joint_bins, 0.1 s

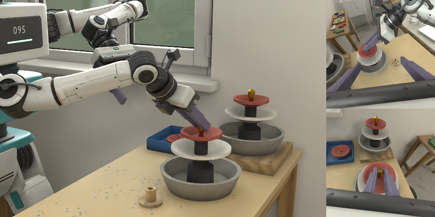R joints 67 2 -40 49 -112 67 -40, 681 68 960, 30 68 -67, 92 -40 0, 22. L joints 106 37 -103 129 -133 68 85, 512 53 1026, 73 -26 -63, -33 -94 0, 128. Torso joints 350. Base. Camera 1065 -995 1300, -41 88 -26, 91 42 0

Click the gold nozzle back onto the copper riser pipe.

128 128 128 128 128 128 128 79 128 128 128 128 128 128 128 254 128 128 128 128
